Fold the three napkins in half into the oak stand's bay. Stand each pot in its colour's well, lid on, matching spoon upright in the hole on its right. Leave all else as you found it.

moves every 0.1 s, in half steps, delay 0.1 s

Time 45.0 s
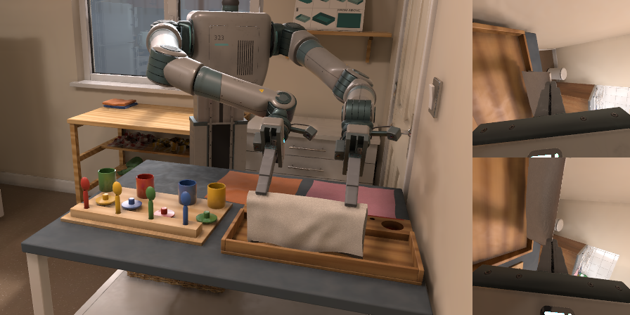C518 R517595476480556420487417445002e454534561 L563595464480556420486417445002e593552602

R502530520506500499500 L502528520504500500500e500506502
R505528526508500497500 L505526528506500499500e507508507
R506528532508500497500 L506526536508500497500e513512510
R506528536508500497500 L507528539508500497500
R507530539508500499500 L507528541508500497500
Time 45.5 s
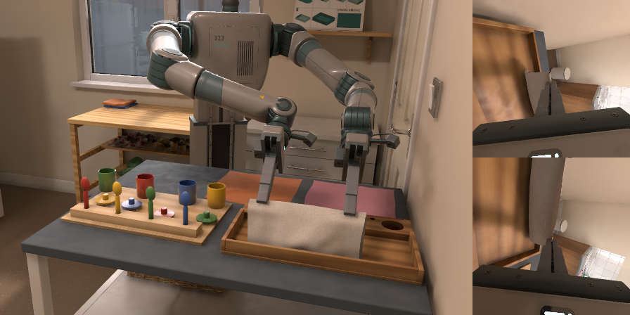C518 R519601480481560422486420442002e454537561 L564601468480560422486420442002e596554604

R507530539508500499500 L507530541508500499500
R509530539508500499500 L507530541510500499500
R508528537510500497500 L507528539510500499500
R509530539510500497500 L507528539510500497500
R506530537510500497500 L507530539510500497500
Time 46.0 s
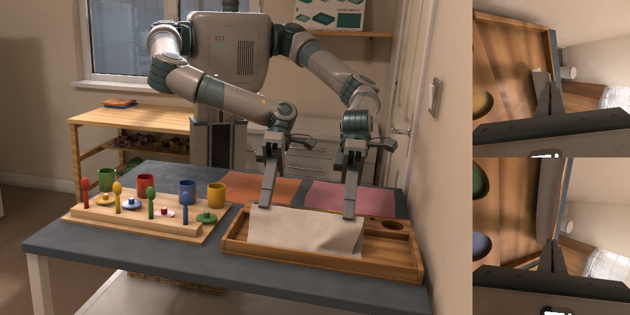C518 R520607487481564426485423438002e454540562 L566607475481564426485423438002e601557608

R506530537508500497500 L507530539508500497500
R506530536508500497500 L506530537508500499500
R506530536508500499500 L506530536508500499500
R506530534508500499500 L506528534508500499500
R506530532508500499500 L506528532508500497500
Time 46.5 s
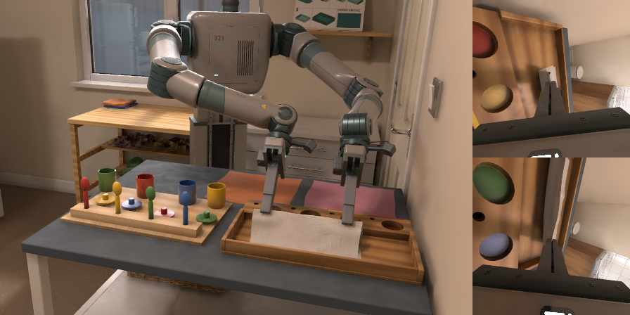C518 R522613493482568429484427434002e454543562 L567613481482568429484427434002e604559611

R505528528508500497500 L506528530508500497500e505504505
R505526526 L503528528508500497500
R505526522506500497500 L503526524
R502524520506500499500 L502522520506500499500
R502518514 L502516516
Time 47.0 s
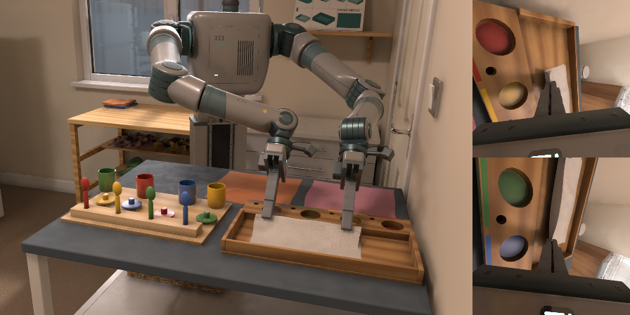C518 R523619498483572432483430431002e455546563 L569619486483572432483430430002e607560613

Re508504503 L501508510
hold
R498498504
hold
hold
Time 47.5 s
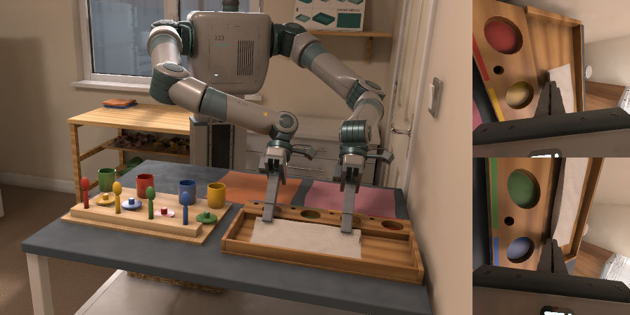C518 R523621500483573434483432429002e455547563 L569621488483573434483432429002e607561613

hold
hold
hold
L498496500
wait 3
L498498502
hold
hold
R498496500500500500513 L498496500500500498513
R498494498 L498494498
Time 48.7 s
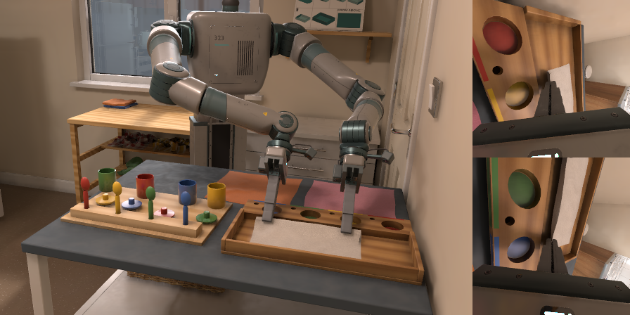C518 R523621500483573434483432429002e455547563 L569621487483573434483432429002e607561613

hold
R498494500 L498494502500500500500
R499490506 L499490508
R501484512 L500484514
R503474522 L503474524
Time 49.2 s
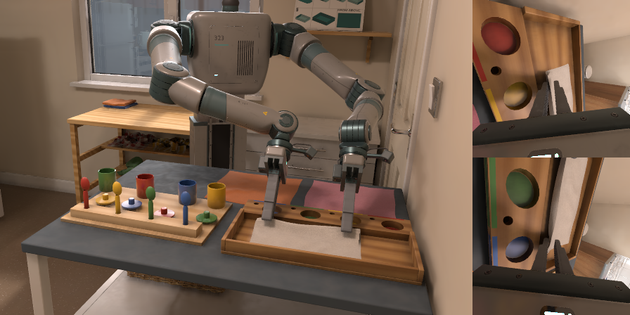C518 R523620500483573434483432429015e455546563 L569620487483573434483432429015e607561613

R506464532 L506462532
R507450541 L509450541
R509442545 L509440545
R506452534e505476495 L508452537
R503470522e506482497
